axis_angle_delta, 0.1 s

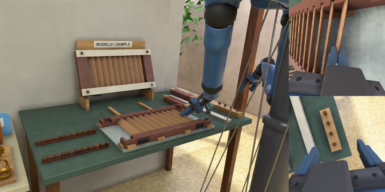R 419 -390 181, 52 0 -85, 0 -100 0, 94. L 487 32 31, 25 71 -66, 10 -70 -71, 6. Base. Camera -621 845 558, 86 -42 -30, -42 -90 5

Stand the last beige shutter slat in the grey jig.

right position: 0.0 0.1 0.0
left position: 0.0 0.1 -0.2; gripper: 1.9
base: 0.0 0.0 0.0
